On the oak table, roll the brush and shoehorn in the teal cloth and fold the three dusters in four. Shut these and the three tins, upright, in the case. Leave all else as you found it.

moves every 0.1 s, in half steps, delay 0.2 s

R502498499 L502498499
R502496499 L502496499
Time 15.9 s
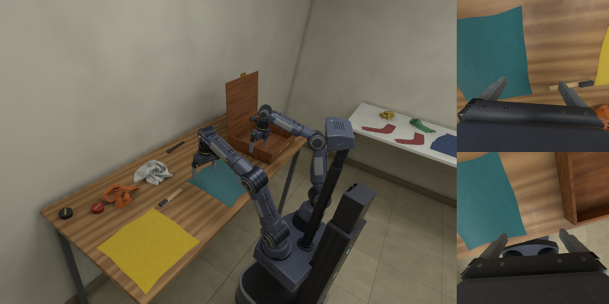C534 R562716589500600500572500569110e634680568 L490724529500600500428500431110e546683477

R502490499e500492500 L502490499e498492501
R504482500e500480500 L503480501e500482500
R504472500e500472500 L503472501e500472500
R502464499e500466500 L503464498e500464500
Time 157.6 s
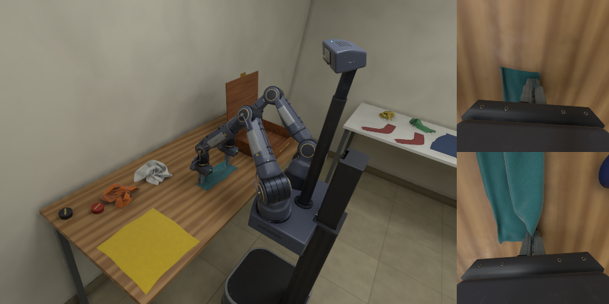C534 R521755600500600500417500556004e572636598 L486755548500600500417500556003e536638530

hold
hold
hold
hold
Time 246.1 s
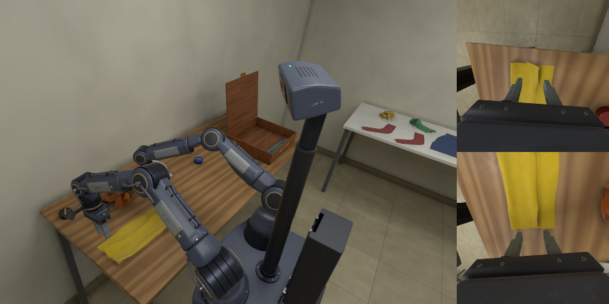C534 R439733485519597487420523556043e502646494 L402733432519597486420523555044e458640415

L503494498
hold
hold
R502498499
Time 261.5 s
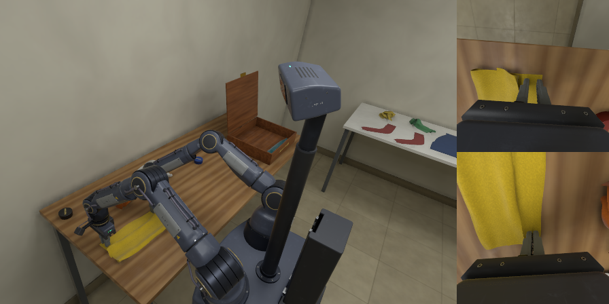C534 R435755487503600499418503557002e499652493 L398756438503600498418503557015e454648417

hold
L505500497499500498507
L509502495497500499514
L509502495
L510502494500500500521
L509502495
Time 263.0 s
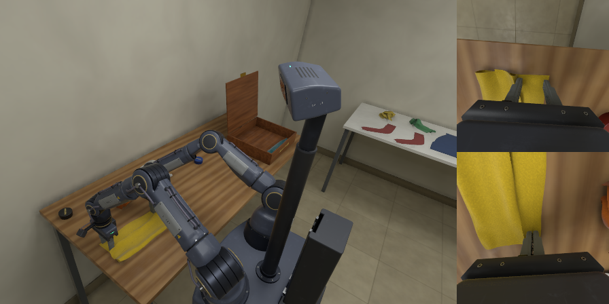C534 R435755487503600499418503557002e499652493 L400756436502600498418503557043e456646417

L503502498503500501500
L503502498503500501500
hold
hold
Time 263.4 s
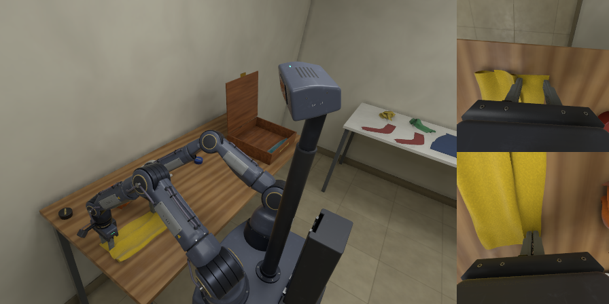C534 R435755487503600498418503557002e499652493 L401756436501600499418501557043e456645416

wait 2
L502504499
hold
L503506498
L503506498500500500495
L505504497
L507506496499500498494
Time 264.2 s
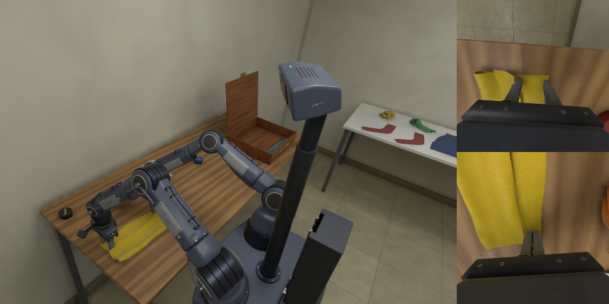C534 R435755487503600499418503557002e499652493 L401756436500600500418500557043e456645416

L507506496
L509504495
L509506495500500500494
hold
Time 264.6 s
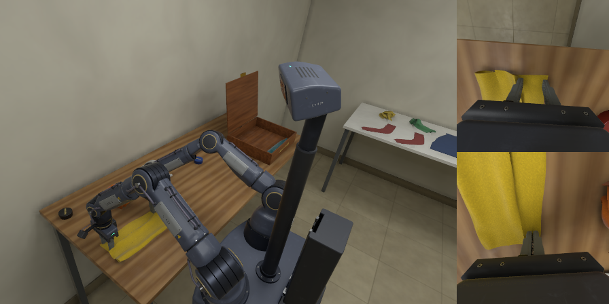C534 R435755487503600498418503557002e499652493 L401756436500600500418500557037e456644416

L507504496499500498494
L509506495
L507506496499500498494
L509504495
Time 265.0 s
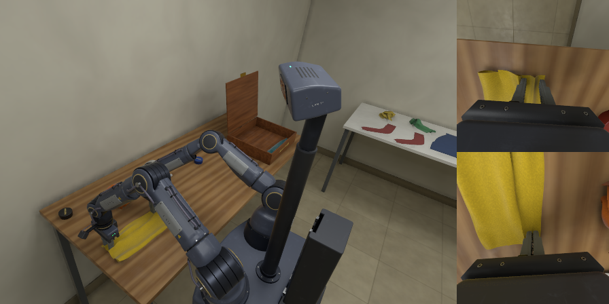C534 R435755487503600499418503557002e499652493 L402756435500600500418500557026e456644416

L509506495500500500494
L509506495
L509504495499500498496
hold
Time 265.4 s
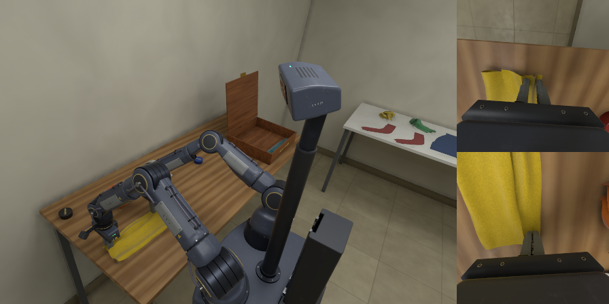C534 R435755487503600498418503557002e499652493 L402756435500600500418500557014e456643416

L507506496500500500497
L509506495
L509506495499500498497
L507506496
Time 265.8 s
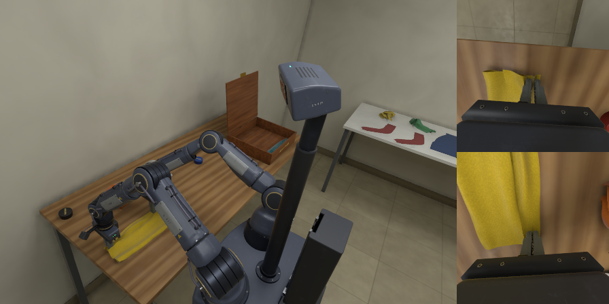C534 R435755487503600498418503557002e499652493 L403756434500600500418500557006e457643416

hold
hold
hold
L505504497500500500504
hold
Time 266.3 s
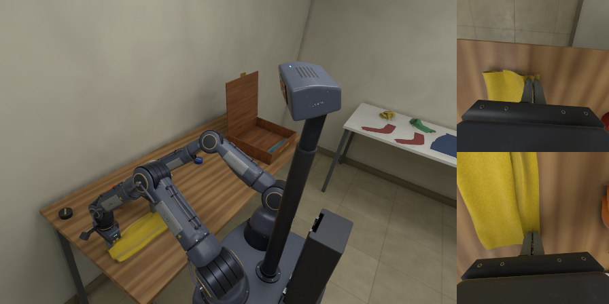C534 R435755487503600498418503557002e499652493 L404756434500600500418500557003e457642415

hold
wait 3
R503488498 L505496497
R505474497501500502500 L505484497
R509458495 L505468497
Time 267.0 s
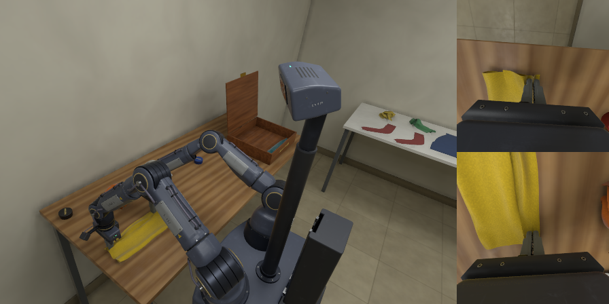C534 R435754487503600498418503557002e499652493 L404756434500600500418501557003e457642415

R510448494501500502500 L505456497
R510446494501500502500 L505452497
R510446494501500502500 L503452498
R509444495501500502500 L503452498
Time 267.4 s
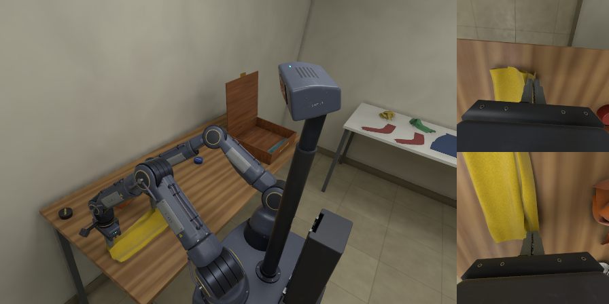C534 R436746487501600499418502557002e502646493 L405749433500600500418500557003e459638414

R509446495501500502500 L505452497
R507446496 L503450498
R507446496 L503450498e518482499
R507446496 L503450498e518482499
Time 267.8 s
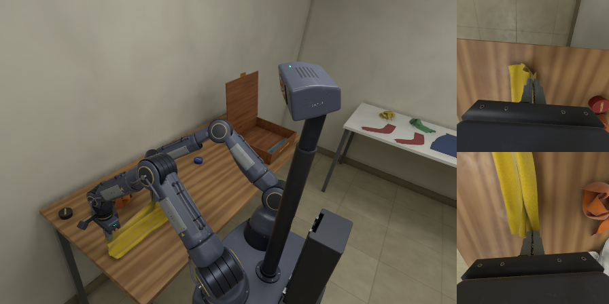C534 R438734486500600500418500557002e506638492 L405739433500600500418500557003e462632411

R507446496 L504450500e515482494
R507446496 L503448498
R507446496 L503448498
R507446496 L503448498
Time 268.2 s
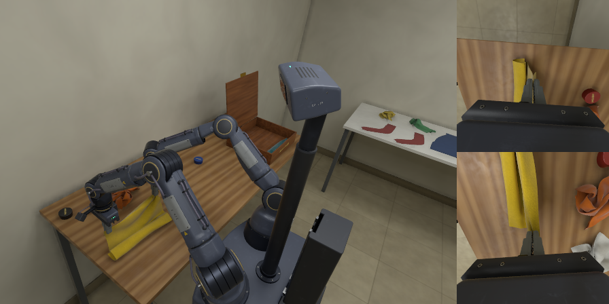C534 R439723485500600500418500557002e510633491 L406729433501600500418500557003e466627410

R507446496 L503448498
R506444494 L502446499
R507444496 L502446499
R505444497 L503446498
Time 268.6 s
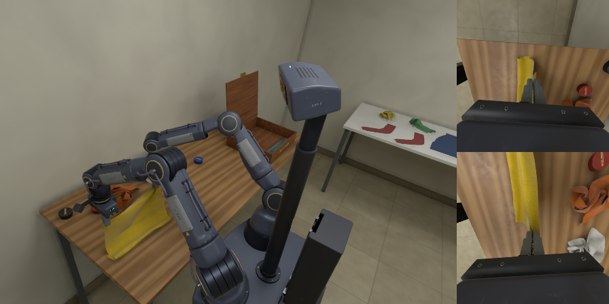C534 R440711484500600500418500557002e514628490 L406717432500600500418500557003e470622406

R505446497 L503446498
R505446497 L503446501
R505444497 L502444499e511490498
R505444497 L502442499
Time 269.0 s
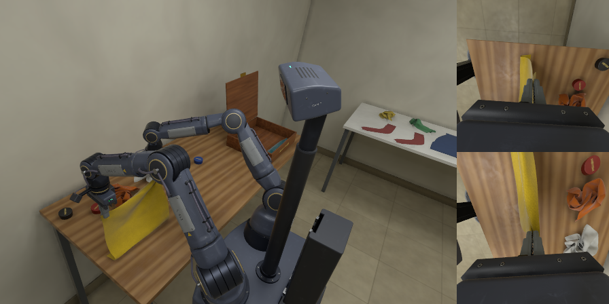C534 R441700483500600500418500557002e517624489 L406706432500600500418500557003e472618403

R505446497 L504444500
R503450498 L502446499
R503454498 L502452499
R503466498 L502464499
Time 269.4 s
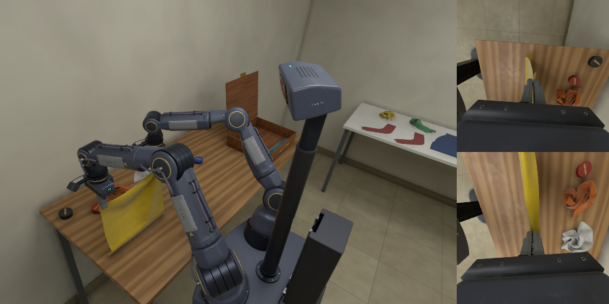C534 R441688483500600500418500557002e519621487 L406694432500600500418500557003e475616401

R504474500 L503472501
R503486501
L502494499
hold
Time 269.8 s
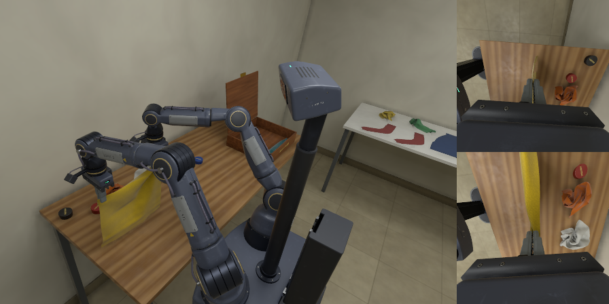C534 R442682483500600500418500557002e520620486 L406687432500600500418500557003e476614400

hold
hold
hold
hold
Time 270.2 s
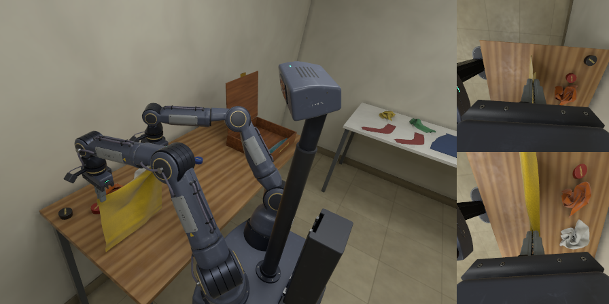C534 R441682483500600500418500557002e520620486 L406687432501600500418501557003e476614400

hold
hold
hold
hold
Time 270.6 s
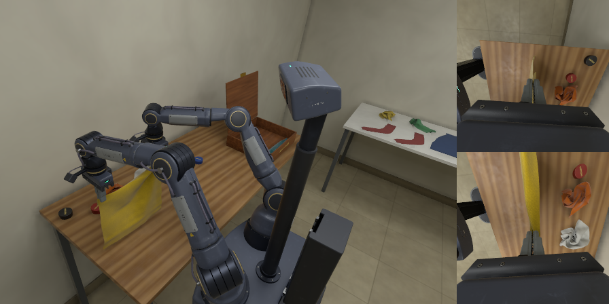C534 R441682483500600500418500557002e520620486 L406687432501600500418501557003e476614400

hold
hold
hold
hold
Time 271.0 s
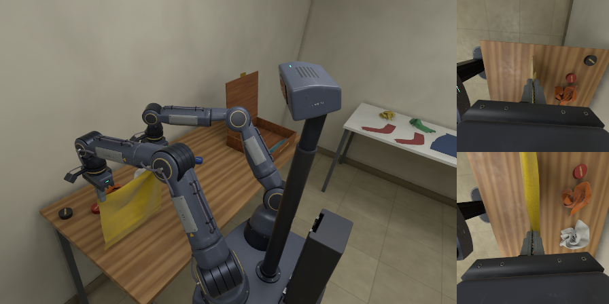C534 R441682483500600500418500557002e520620486 L406687432501600500418501557003e476614400

hold
hold
hold
hold
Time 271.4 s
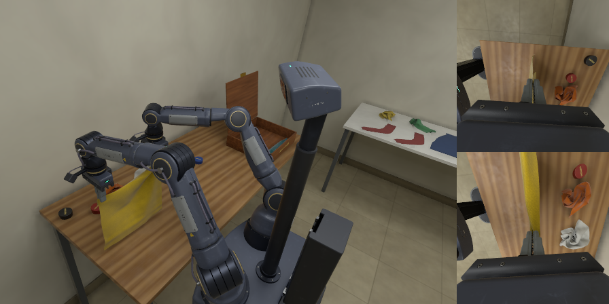C534 R441682483500600500418500557002e520620486 L406687432501600500418501557003e476614400

hold
hold
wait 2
B501496500
B502488499
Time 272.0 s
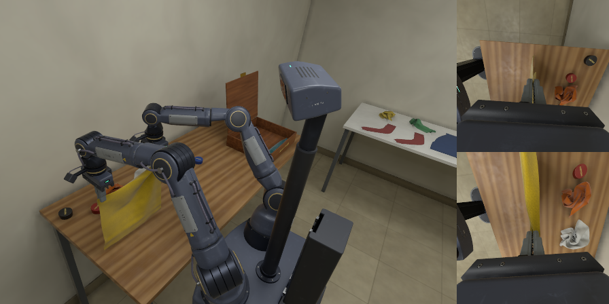C534 R441682483500600500418500557002e520620486 L406687432501600500418501557003e476614400

B504478498
B505468497
L506498506498500501500 B507460497
L505498501 B508452496
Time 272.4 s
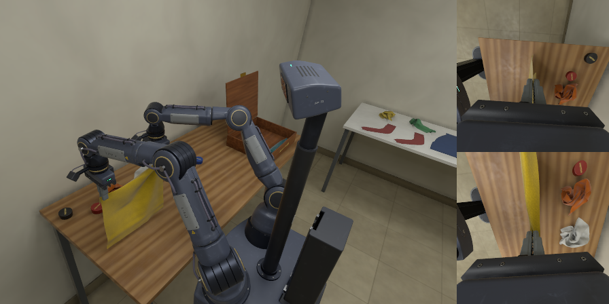C534 R444682489500600500418500558002e524620494 L408687439501600500418500557003e479614408

B509445495
B509440495
B511435495
B511432495
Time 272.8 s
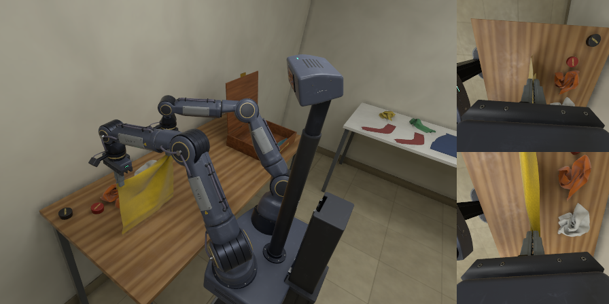C534 R452682508500600500419500558002e531620509 L416687458500600499419501558003e486614424

B511432494
B511430494
B511434494
B511434494
